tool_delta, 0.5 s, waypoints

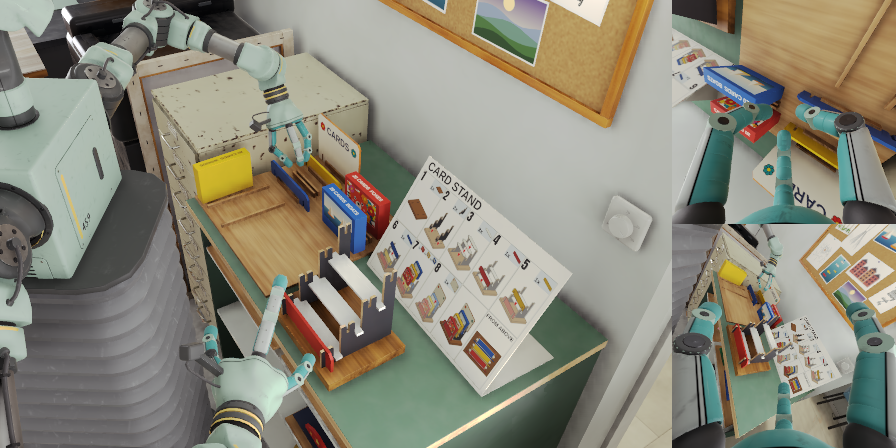R -89 651 550, 11 11 99, 96 -26 -7, 142, tips 0 -82 147, 71 41 147, -71 41 147. L -86 856 1264, 31 87 -39, -92 38 11, 32, tips 0 24 147, 21 -12 147, -20 -12 147. Base. Camera 1017, 1 64 77, 100 -1 0

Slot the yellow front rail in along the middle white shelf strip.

R500500500t500500500m500500500 L365489486500498419499t500500500i500500500m500500500 B500500500
